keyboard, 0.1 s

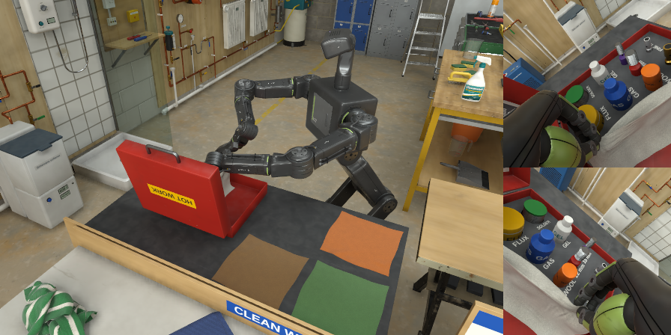R -115 883 1301, -1 100 -6, -94 1 33, 0, tips 16 43 122, 24 53 125, 6 54 123, -10 43 56, -22 41 51. L -196 881 1130, 4 100 7, 85 0 -52, 0, tips 18 -42 123, 24 -49 125, 8 -52 125, -10 -43 56, -22 -42 51. Base. Camera 996, 0 56 83, 100 -1 0

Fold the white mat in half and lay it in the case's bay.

R> d3 s1 L> d2 f1 s1
